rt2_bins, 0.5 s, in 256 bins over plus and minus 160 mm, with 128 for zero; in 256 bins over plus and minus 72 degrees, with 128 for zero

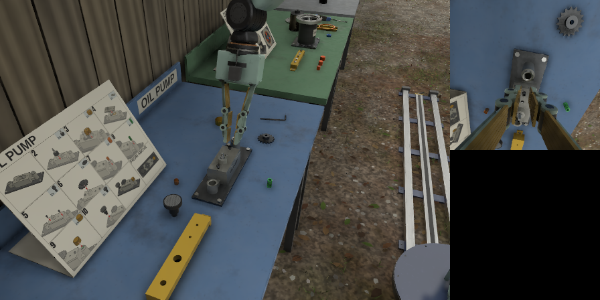R 872 209 95, 0 33 -94, -100 -3 -1, 18. Camera 581 1038 700, 28 -75 -60, -94 -35 -1

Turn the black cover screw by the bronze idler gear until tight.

0 128 141 130 102 127 145 228
